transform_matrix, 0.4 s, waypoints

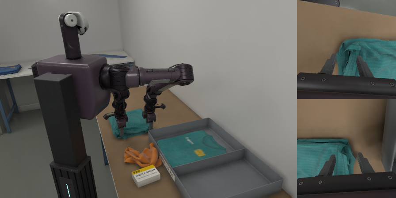R 405 -227 860, 20 16 -97, -77 -59 -26, 54. L 294 -76 861, 21 16 -97, 77 59 26, 50. Base. Camera -868 -712 1645, 86 32 -40, 33 -94 -5
right matrix: 0.608 -0.768 0.204 0.405 -0.794 -0.587 0.158 -0.227 -0.002 -0.259 -0.966 0.860; gripper: 0.054
left matrix: -0.607 0.767 0.209 0.294 0.795 0.586 0.157 -0.076 -0.002 0.261 -0.965 0.861; gripper: 0.050
base: 0.000 0.000 0.000

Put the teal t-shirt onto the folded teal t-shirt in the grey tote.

right matrix: 0.608 -0.768 0.203 0.408 -0.794 -0.587 0.158 -0.224 -0.002 -0.258 -0.966 0.887; gripper: 0.064
left matrix: -0.607 0.767 0.210 0.297 0.795 0.586 0.157 -0.074 -0.003 0.262 -0.965 0.888; gripper: 0.064
